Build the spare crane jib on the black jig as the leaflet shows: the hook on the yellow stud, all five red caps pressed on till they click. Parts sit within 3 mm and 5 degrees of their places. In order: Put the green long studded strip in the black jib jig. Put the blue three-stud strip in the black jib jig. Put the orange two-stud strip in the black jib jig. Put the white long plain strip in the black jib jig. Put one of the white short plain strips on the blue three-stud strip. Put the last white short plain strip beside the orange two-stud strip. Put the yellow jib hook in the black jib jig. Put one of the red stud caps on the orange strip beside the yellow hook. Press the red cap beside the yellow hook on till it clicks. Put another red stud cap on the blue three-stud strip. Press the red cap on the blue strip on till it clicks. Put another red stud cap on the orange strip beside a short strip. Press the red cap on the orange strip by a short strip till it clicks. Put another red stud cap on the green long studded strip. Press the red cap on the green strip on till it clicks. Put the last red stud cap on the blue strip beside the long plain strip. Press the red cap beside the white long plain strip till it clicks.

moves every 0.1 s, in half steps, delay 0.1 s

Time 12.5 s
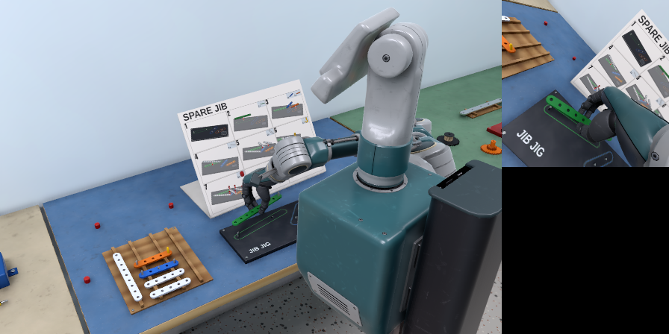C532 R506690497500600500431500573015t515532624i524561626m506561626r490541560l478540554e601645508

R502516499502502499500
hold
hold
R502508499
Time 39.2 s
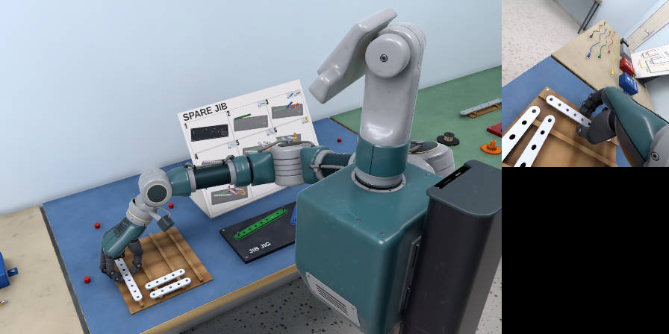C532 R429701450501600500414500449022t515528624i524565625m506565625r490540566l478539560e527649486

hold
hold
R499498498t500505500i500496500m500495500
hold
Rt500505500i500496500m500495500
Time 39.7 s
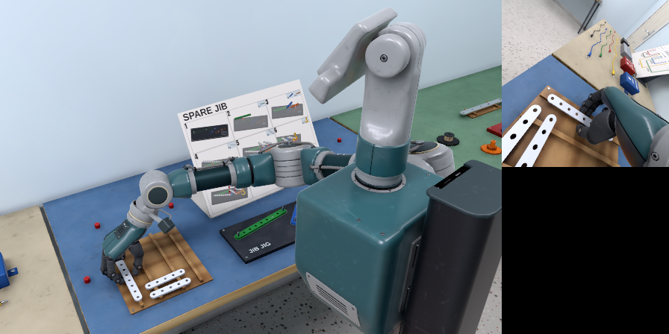C532 R429702450501600500414500449021t515529624i524565625m506564625r490540566l478539560e527650486

Rt500500499i500495500m501500500
Rt500504499i500499500m500498499
Rt501507498i499498499m500497498r500500497l501500498
Ri499500499
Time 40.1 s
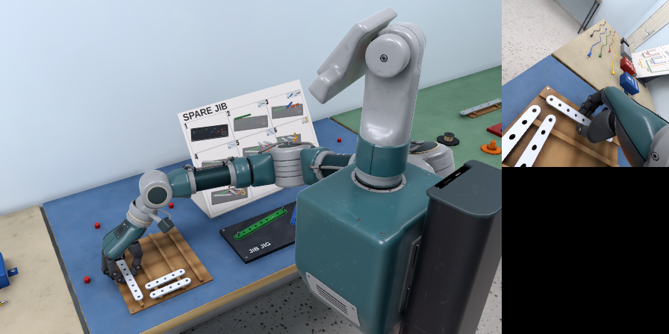C532 R429701450501600500414500449016t515530624i524561626m506562626r490540566l478539560e527650486

Ri499498499m500497499r500500497l501500497
Rr500500497
Ri500497499l500500498
Rt500506499r500500497l500500498
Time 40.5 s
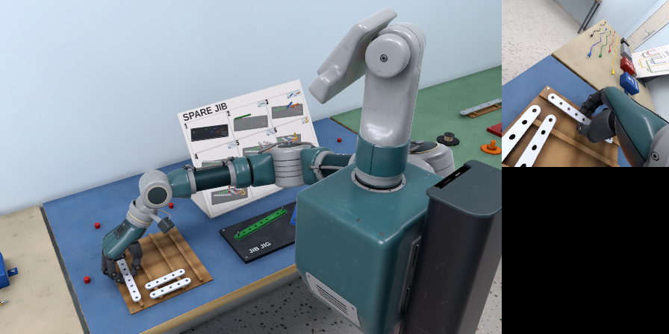C532 R429701449501600500414500449015t515532624i523562625m506561625r490540563l479540557e527650486

R500486497
R500464497r500501498l500501498e495478506
R504442499501504502500e502466516
R513430505500508500500e509464523
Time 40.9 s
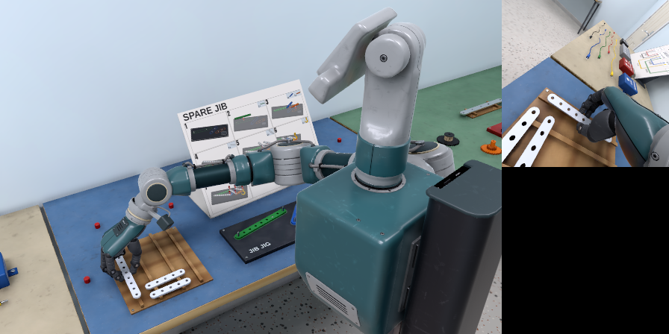C532 R428698449500600500414500449015t515532625i524562625m506561625r490540560l479540554e527648487

R529436514500518500500
R548460522500528500500
R562484529500536500500
R565496532500538500500
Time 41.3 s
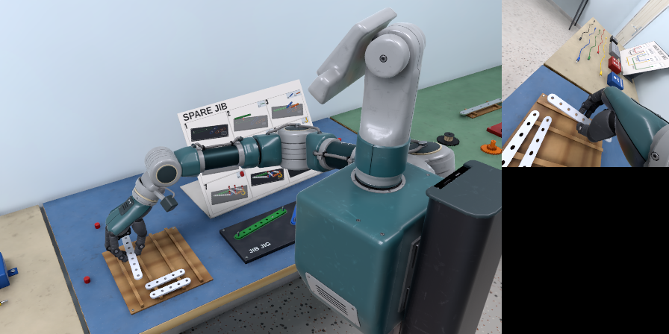C532 R434686452500600500408500460015t515532625i524562625m506561625r490541559l478541554e532641494

R564500531500538500500
R562500529499538498500
R564500528499538498500
R564500531500538500500e556502524
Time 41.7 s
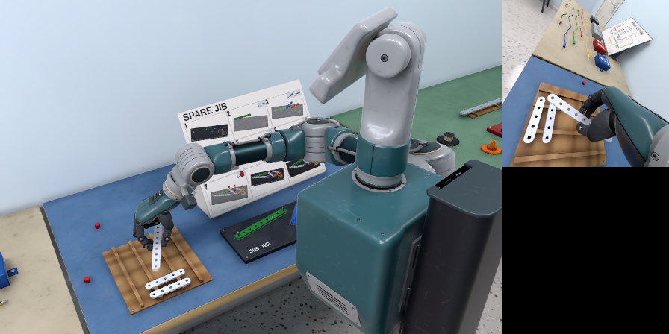C532 R448686460500600500401500487015t515532625i524562625m506561625r490541559l478541554e546642502

R564500531500538500500e555498522
R564500531502538499500
R564500531502538499500
R562498529500538500500
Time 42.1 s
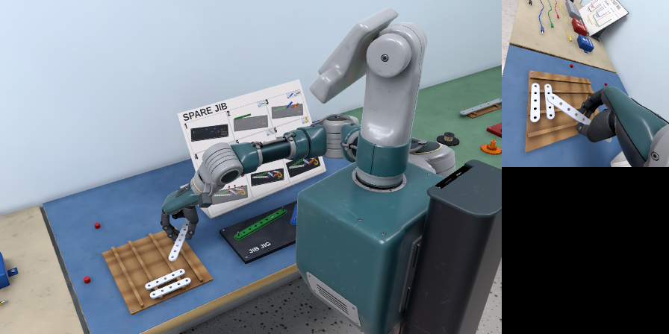C532 R462686467500600500401500516015t515532625i524562625m506561625r490541559l478541554e558643507

R562498529499538498500
R565500530499538498500
R564500531502538499500
R564500531502538499500e546498506
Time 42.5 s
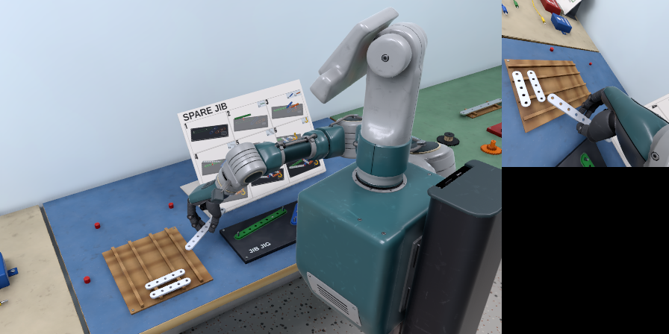C532 R476685474499600499410500543015t515532625i524562625m506561625r490541559l478541554e569644509

R562500529500536497500e546496506
R562500529499536498500e547498504
R564500531500538500500e544500500
R564500531502538499500e546498502
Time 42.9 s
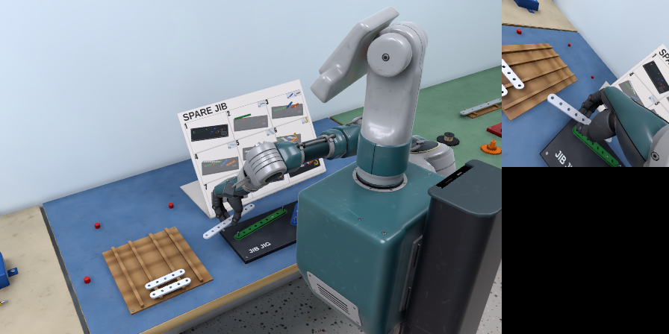C532 R489686481499600499425500566015t515532625i524562625m506561625r490541559l478541554e579644510

R564500531502538499500
R562500529500538500500
R559512527499534498500
R549530524500528497500
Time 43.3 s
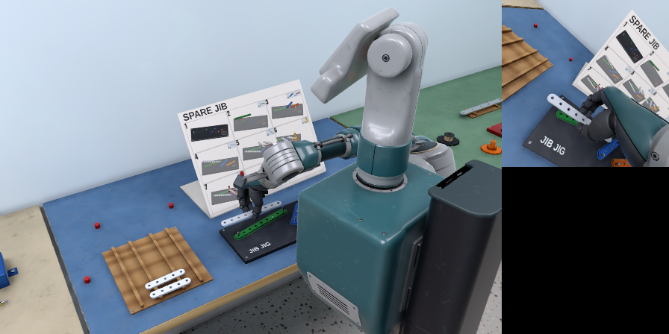C532 R503686488499600499447500585015t515532625i524562625m506561625r490541559l478541554e589644510

R533542516502520499500
R515546504
R503534498
R499516498
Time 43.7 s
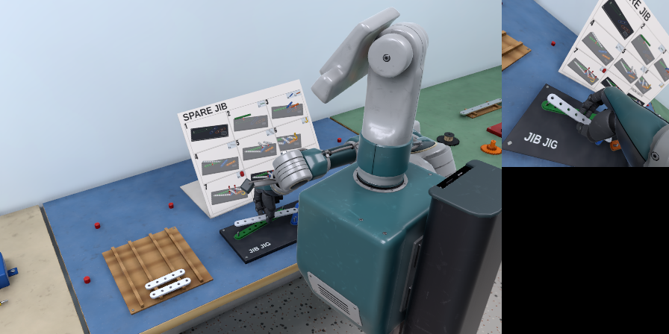C532 R511694492499600499460500592015t515532625i524562625m506561625r490541559l478541554e595647508

hold
hold
hold
R499504496503504498500
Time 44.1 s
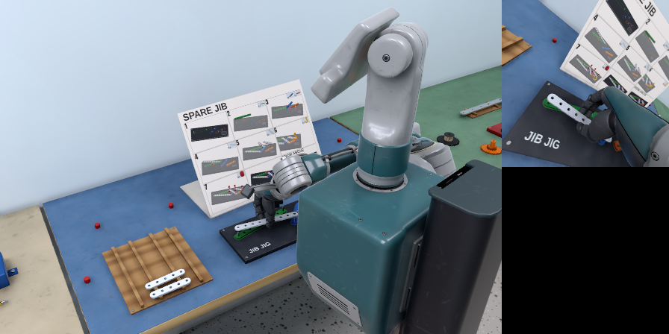C532 R511696492500600500460500592015t515532625i524562625m506561625r490541559l478541554e595648508

R500510493505506497500
hold
R499502496
Re500492503
